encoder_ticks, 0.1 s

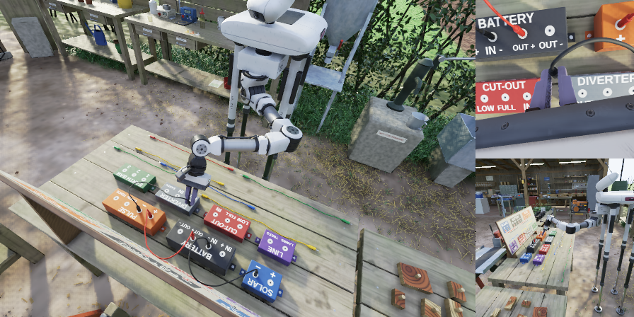R joints -52 88 85 104 -67 -81 -59, 838 12 150, 44 4 -90, 12 -99 1, 11. Torso joints 663. Base. Camera 1208 311 854, -67 -24 -71, -42 90 9
1458,3048,3010,3227,1283,1121,1373,11,663,0,0,2048

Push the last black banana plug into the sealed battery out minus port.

1466,3017,3041,3174,1398,1250,1430,0,668,0,0,2048
